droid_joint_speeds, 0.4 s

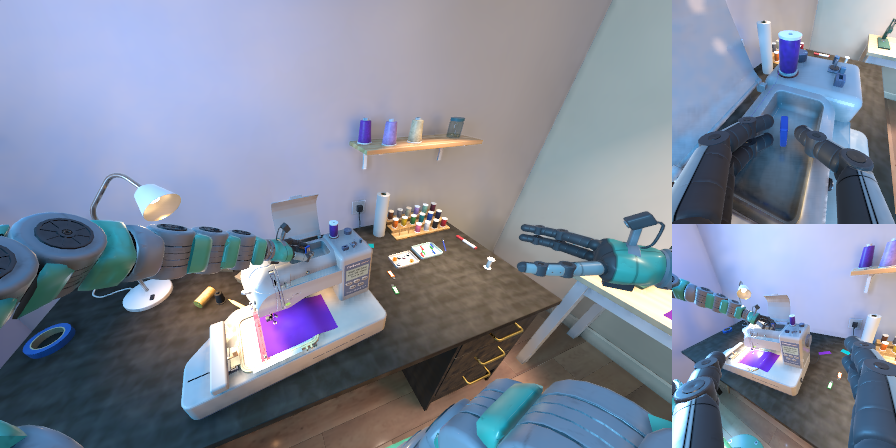R joints 78 1 27 25 20 35 -8, 249 -475 498, 79 57 -21, 57 -82 -7, 126, tips 0 -75 146, 12 74 147, -12 74 147. L joints -22 5 23 29 36 5 -11, 621 -101 292, 41 -75 -51, -88 -47 -2, 22, tips 0 20 145, 12 -19 147, -12 -19 147. Camera 36 -26 763, 81 -25 -53, -29 -96 0

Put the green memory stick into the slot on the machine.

[-0.02, -0.01, 0.03, 0.00, -0.06, -0.02, -0.11, 0.05, 0.000, 0.020, 0.000, 0.000, -0.020, 0.000, 0.000, -0.020, 0.000, 0.09, -0.03, -0.05, 0.01, 0.01, 0.03, 0.05, 0.82, 0.000, 0.000, 0.000, 0.000, 0.000, 0.000, 0.000, 0.001, -0.002]
